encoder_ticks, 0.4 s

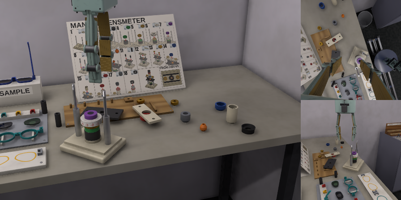R joints -26 35 103 0 42 -99, 705 330 220, -1 -1 -100, -81 -58 1, 81. Torso joints 203. Base. Camera 194 -435 547, 61 67 -42, 74 -67 -1
1750,2444,3224,2044,2531,921,81,203,0,0,2048

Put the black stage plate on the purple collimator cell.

1716,2536,3136,2044,2520,947,81,203,0,0,2048
